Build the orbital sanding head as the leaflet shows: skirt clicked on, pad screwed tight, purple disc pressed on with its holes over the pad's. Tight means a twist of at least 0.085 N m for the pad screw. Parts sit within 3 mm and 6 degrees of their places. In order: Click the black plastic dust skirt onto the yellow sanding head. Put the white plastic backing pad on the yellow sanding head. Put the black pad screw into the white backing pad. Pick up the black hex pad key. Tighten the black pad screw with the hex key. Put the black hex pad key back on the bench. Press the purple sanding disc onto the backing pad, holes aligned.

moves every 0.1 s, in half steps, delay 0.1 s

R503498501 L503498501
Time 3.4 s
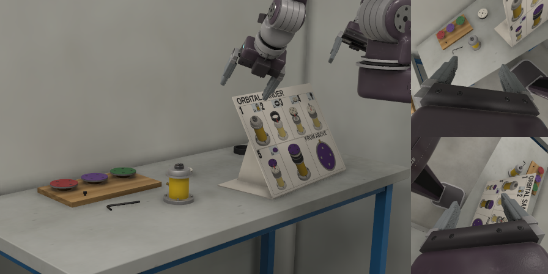C512 R601552729462577449408464515094e638443739 L523556640469575558594532509094e564448616

B503503501
R502500499 B509510505
B518521510
B527531516
B535539520
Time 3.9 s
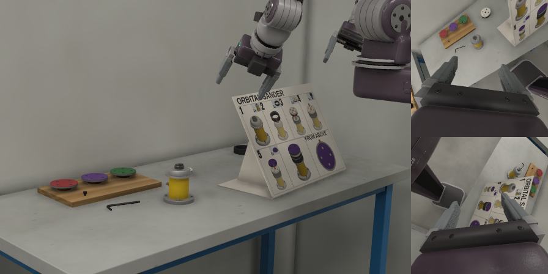C512 R595552727462576448408464513094e631443738 L519555637467575557594533511094e559448614

R485500496 B540545522
B543549523
B542549524
B540547523
B536541521
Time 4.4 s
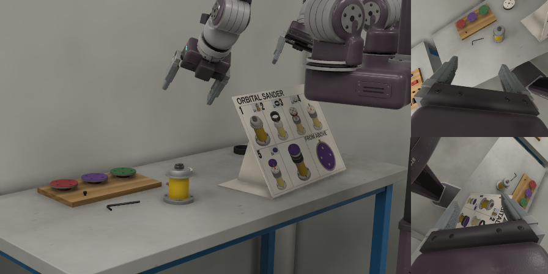C512 R556552714468577445407465505094e596443730 L488556618463575555593532519094e534448600

B530534517
B523525513
L508496504 B513515507
hold
hold
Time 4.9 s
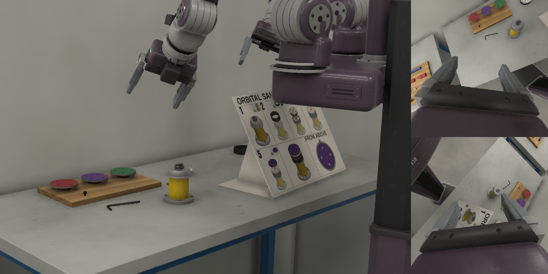C512 R536552706470577444406465501094e572443722 L472556606461575553592531523094e518448589

hold
hold
hold
hold
hold
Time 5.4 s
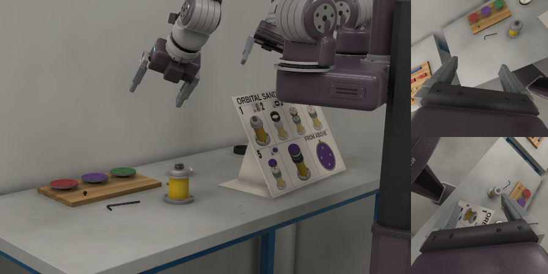C512 R538552706470577444407464501094e572443722 L474556607461575553592532523094e517448589

hold
hold
R497500522502514493500
R485500543506528485500
R476502561508540478500
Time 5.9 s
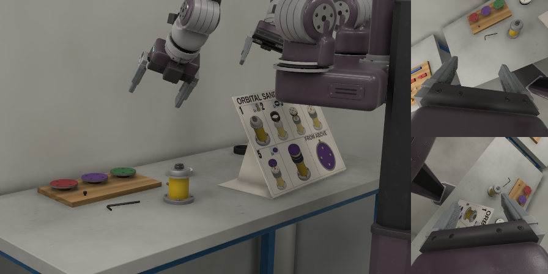C512 R537552709469578446406467507094e572443722 L474556607461575553592532523094e517448589

R474504572509548476500
R471508590510560473500
R470514605513572470500
R474528610514580472500
R480542610515582476500
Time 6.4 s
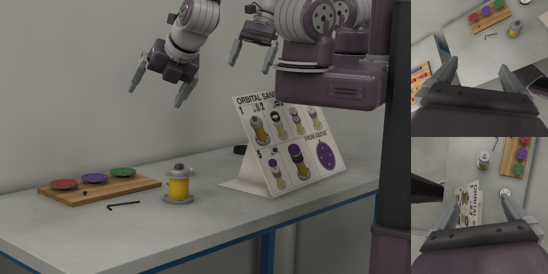C512 R529555731468590469416487552094e571443724 L473556607461575553592532523094e517448589

R491554604515584480500
R496562601516586484500
R501568597515586489500
R505570591516586492500
R511572589518586496500
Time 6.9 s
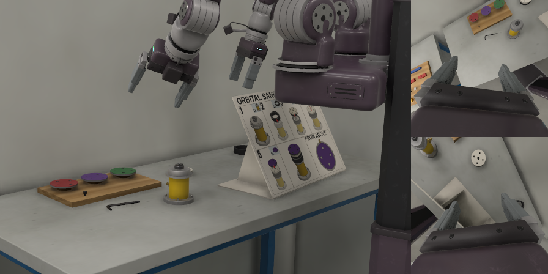C512 R526571757472596503472489596094e563451733 L473556607461575553592532523094e517448589

R513572584519586500500
R515572582520584504500
R515572582522584508500
R515572583523586513500
R515570582527584516500
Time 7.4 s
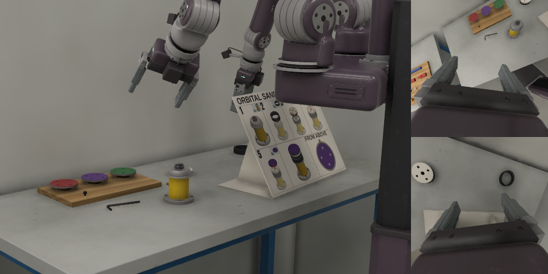C512 R529590779484593534545476586094e561474735 L473556607461575553592532523094e517448589

R515570582528582520500e499622492 Le499500498
R515570582529580524500e482614510 Le499500496
R513570582532578527500e477616518 Le497500497
R512568580535576528500
R513566576535572528500
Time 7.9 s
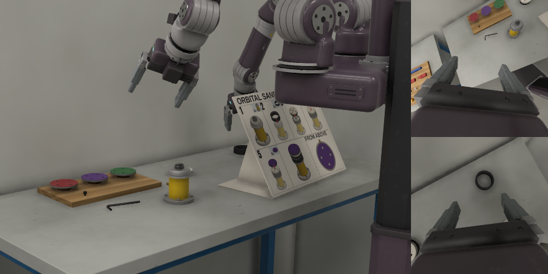C512 R532609801503580560594477526094e559504736 L473556607461575553592532523094e517448589

R514560567535562528500
R511548553532548525500e485596513 Le499500498
R509536539523536520500e482568516 Le497500497
R505528528515524514500
R505522521511514507500
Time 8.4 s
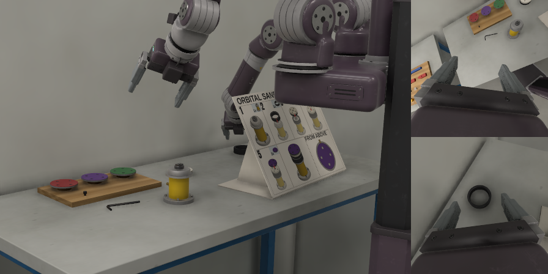C512 R534623816519566572597497477094e554530741 L473556607461575553592532523094e517447588

R504514513e492518513
hold
R502500499501500502500
hold
hold
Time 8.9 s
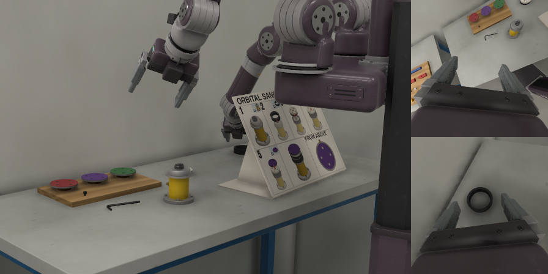C512 R535625818521564574596500473094e552535743 L473556607461575553592532523094e517448589

hold
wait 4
R505514515
R508530531500498500500
R511536534
R509532527e502534518 Le499500498
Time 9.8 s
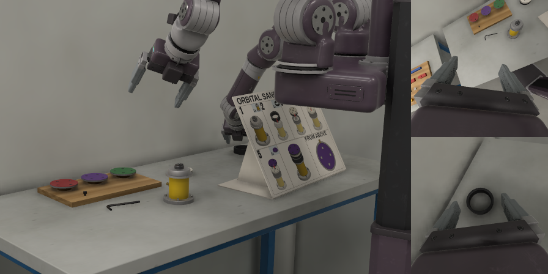C512 R535629821521564574596500473094e553539745 L473556607461575553592532523094e517448589

R507524521
R506518517
R503510509
hold
hold
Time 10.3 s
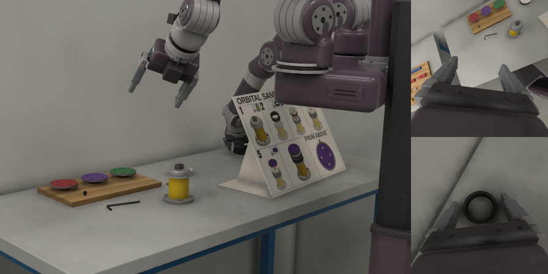C512 R537635826521564574596500473094e554547748 L473556607461575553592532523094e516448588

R502498499
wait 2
R502498499500500500460
R502498499500500500460
R502498499500500500460
R502498499500500500490
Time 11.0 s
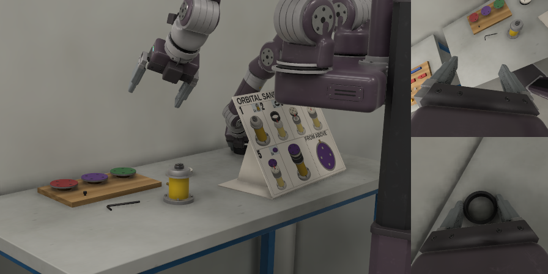C512 R537635827520564574596500474072e554547748 L473556607461575553592532523094e516448588

R502488499500500500490
R502468499500500500490
R496452489495490497500
R487450467487474492500
R475458437478454484500
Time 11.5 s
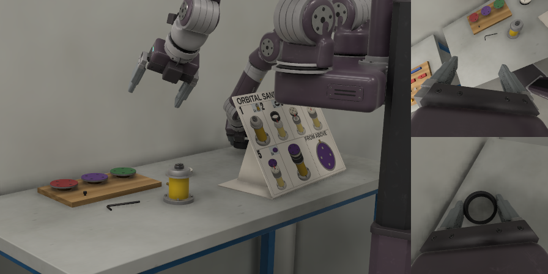C512 R536629825517566574598498479072e554540748 L473556607461575553592532523094e516448588

R464468411470438479500
R458476394465426478500
R458482387463420479500
R457486384466418482500
R457488384470418485500
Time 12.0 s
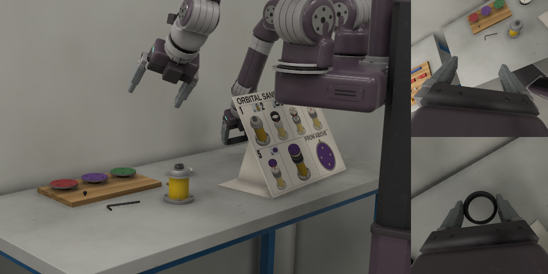C512 R526621801490582556590483541072e555516743 L473556607461575553592532523094e516448588

R459490383473416488500
R460488381474414492500
R462488382475416496500
R462486380477416499500e523494463
R462484382478416503500e509494478
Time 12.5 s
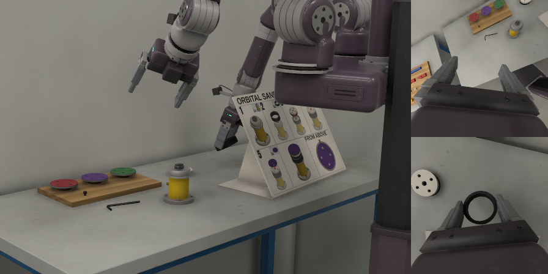C512 R515619771469592521537491593072e560507733 L473556607461575553592532523094e516448588

R458482381478414510500e494490489
R460482381477416514500e481490500 Le497498499
R462482380478420516500e470492506 Le501500502
R464480379477422520500e468500504
R464478381477422527500e470510498
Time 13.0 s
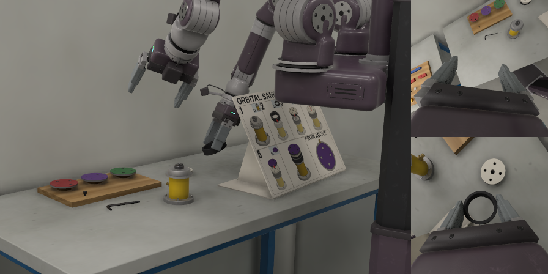C512 R505614740460589478465507594072e557505730 L473556607461575553592532523094e516447588

R467476382477426531500
R469478388477434533500
R473478399479444530500
R479482418482454527500
R486486439486466522500e477520495
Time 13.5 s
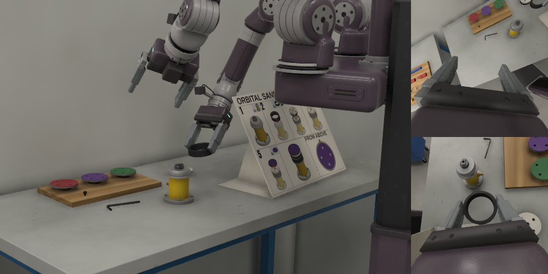C512 R496609712464572441418505557072e550510727 L473556607461575553592532523094e516448589

R490490457489476516500e463502508 Le502500499
R494492468492484509500e461494511
R495492479496492506500e475494502
R497494484e491496497
Re497500497
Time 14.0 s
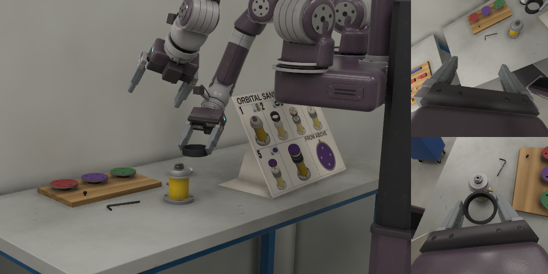C512 R493608703467564431410500543072e543511727 L473556607461575553592532523094e516447588

R501498497
hold
hold
hold
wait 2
R491498480
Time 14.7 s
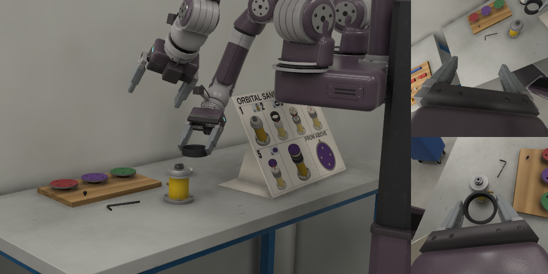C512 R493608702467564431410500543072e543511727 L473556607461575553592532523094e516447588

R480498458
R473498444
R472498442
R474498448
R478496454
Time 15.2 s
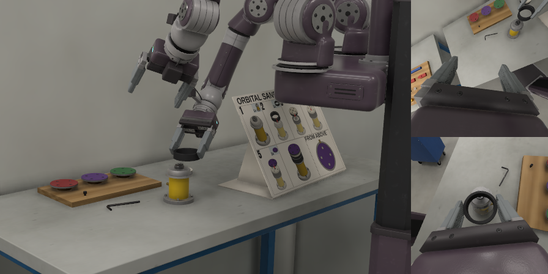C512 R487608691467565431410500543072e539511720 L473556606461575553592532523094e516447588

R482496466
R487500475
R492506484
R499510490
R501512496
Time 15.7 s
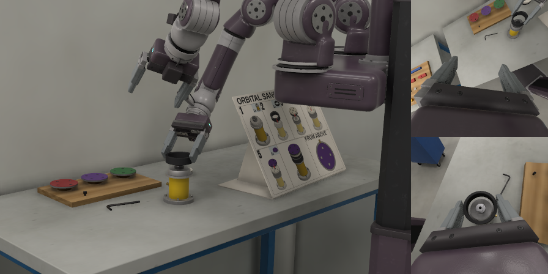C512 R483609683467564431410500543072e537512714 L473556606461575553592532523094e516447588

R502512499
R503514501
R503514501
R503516501
R503516501
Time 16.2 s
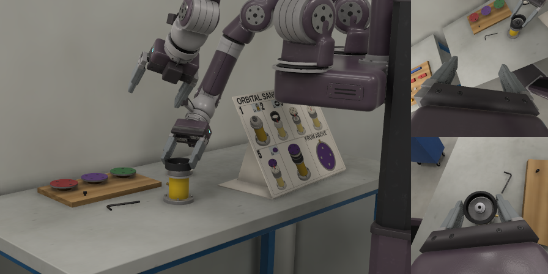C512 R483613683467564431410500543072e536516714 L473556606461575553592532523094e516447588

R504516501
R503514501
R503508501
hold
hold
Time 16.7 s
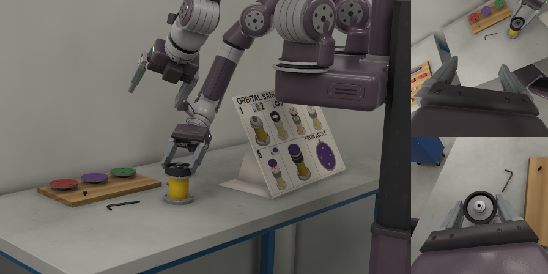C512 R483616682467564430410500543072e536519714 L473556606461575553592532523094e516447588

hold
R503508501
R503512501
hold
R504512501
hold
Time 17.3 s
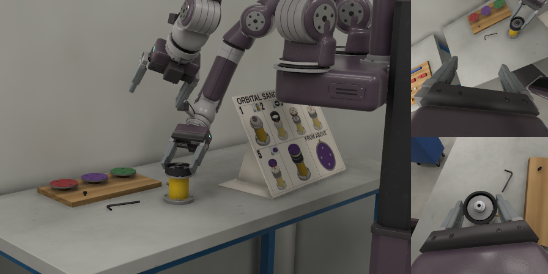C512 R483616682466563430410499543072e536520715 L474556606461575553592532523094e516447588

hold
hold
R504516501
R504518501
hold
R503516501
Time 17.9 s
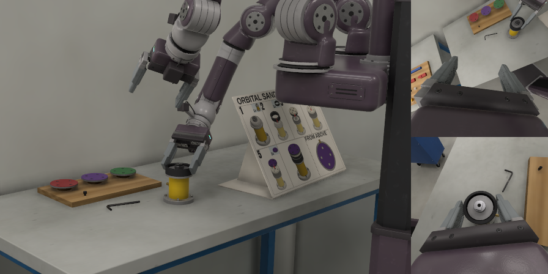C512 R483616682466563430410500543072e536520715 L474556606461575553592532523094e516447588

hold
hold
R503506501
R504498501
R504496501
hold
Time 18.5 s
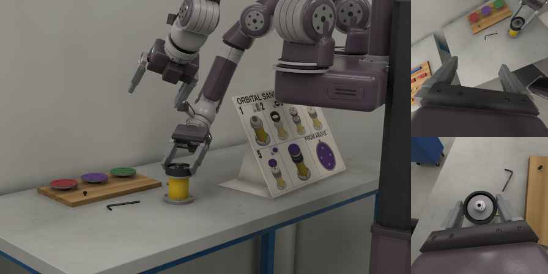C512 R483616682466564431410500544072e536520714 L473556606461575553592532523094e516448588

hold
hold
hold
hold
R503494501500500500522
hold
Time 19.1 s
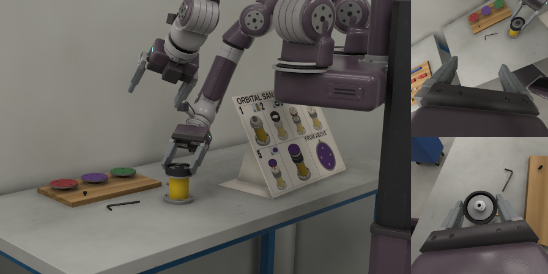C512 R483616682467564431410500543072e536519714 L473556607461575553592532523094e516447588

hold
hold
R503492503
R504478505
R509468514
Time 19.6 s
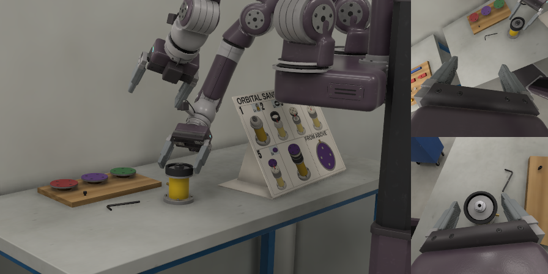C512 R483615683467564431410500543094e536518714 L473556606461575553592532523094e516447588

R517464526
R520464535
R522470539
R517480532
R510490518
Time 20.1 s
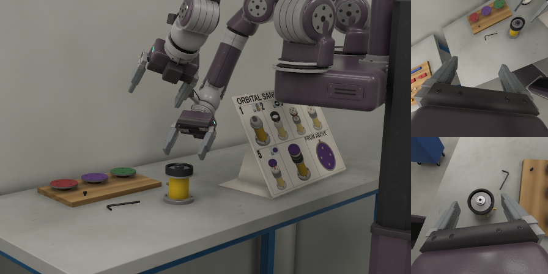C512 R486607689466564431410499544094e539510718 L473556606461575553592532523094e516447588

hold
hold
hold
hold
hold
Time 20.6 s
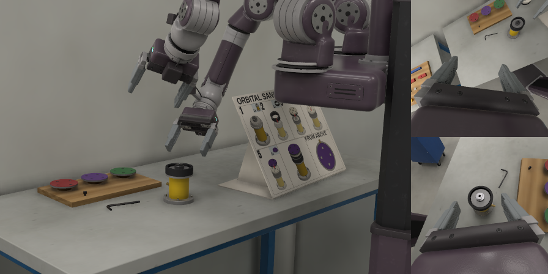C512 R487606691467564431410500543094e539509720 L473556606461575553592532523094e516447588

hold
R503498503
hold
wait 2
R505506521501508497500
R506512544503518497500
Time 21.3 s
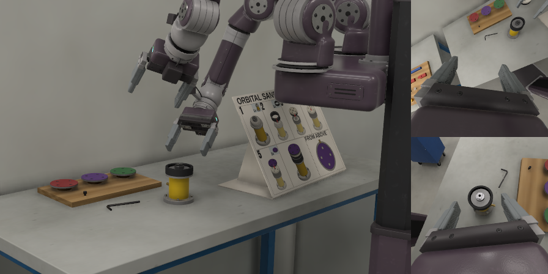C512 R487606692466564431410500544094e539509720 L473556606461575553592532523094e516447588

R508518563505526496500
R507522571504530494500
R510526581506534492500
R510528587506538494500
R511528589508538493500
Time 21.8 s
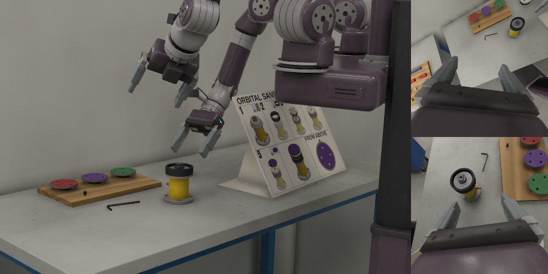C512 R489611710454569444424502565094e543510727 L473556607461575553592532523094e516447588

R512528591508538493500
R510528592508538493500
R510528592508540491500
R512528591508540491500
R513526589508536493500
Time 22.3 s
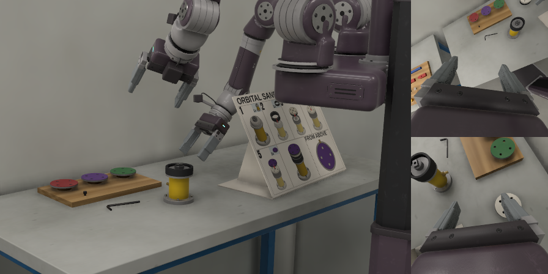C512 R491619734443575466451503587094e548514734 L473556607461575553592532523094e516447588

R511522577506532494500
R508518563505526496500
R508514548505518496500
R506510538503512497500
R505506521
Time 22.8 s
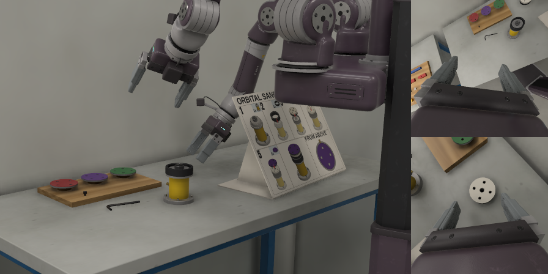C512 R493624750441579482472501596094e551518739 L473556607461575553592532523094e516447588

R503502509
R503500501
hold
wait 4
R501498497
hold
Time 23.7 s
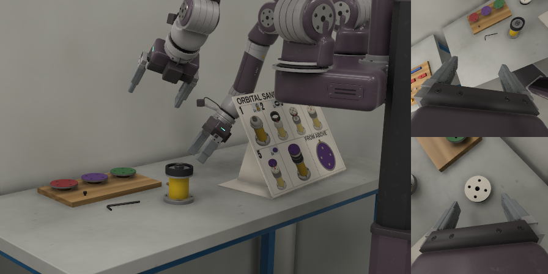C512 R493625752441579483473500596094e551519740 L473556607461575553592532523094e516447588

hold
hold
R483508493
R464518487501500502500
R454524484
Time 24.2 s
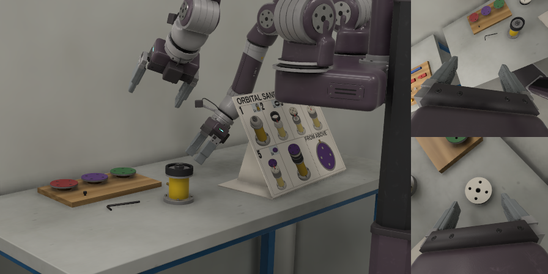C512 R491626751441579483473501596094e551519740 L474556607461575553592532523094e516447588

R459524484503502501500
R468524487
R476522491
R482518496
R486516496
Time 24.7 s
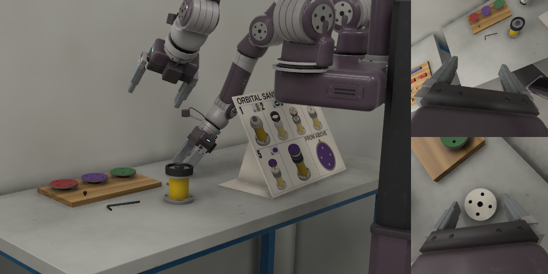C512 R482633748441579484474500596094e545528736 L473556607461575553592532523094e516447588

R493510498
hold
hold
R502498499
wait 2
R502498499500500500460
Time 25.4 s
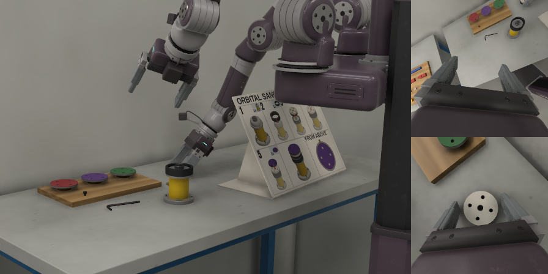C512 R480635747440579484474499597094e544531736 L473556607461575553592532523094e516447588

R502498499500500500460
R503498501500500500460
R503498501500500500490
R502496499500500500490
R502478499500500500490
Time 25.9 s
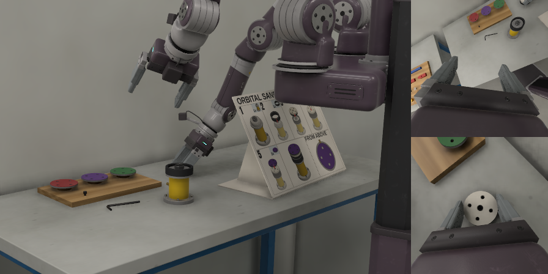C512 R480635748441579484474499597073e544531736 L473556607461575553592532523094e516447588

R503456497500498500500
R504444482498488501500
R510444461498474501500
R512450441500464500500
R514456430500460500500
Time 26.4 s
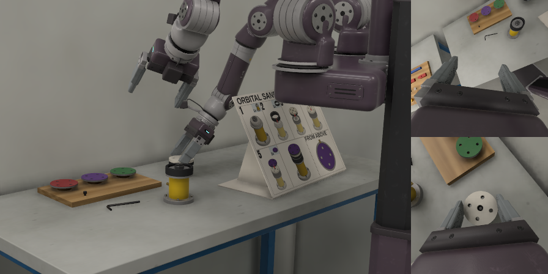C512 R481624742442579478463499593073e544521735 L473556607461575553592532523094e516447588

R518462422497458499500
R518466420497458499500
R519470420497458499500e494476475
R520470422497458499500e493476473 Le501500502
R519470420498458501500e489474472 Le501500504
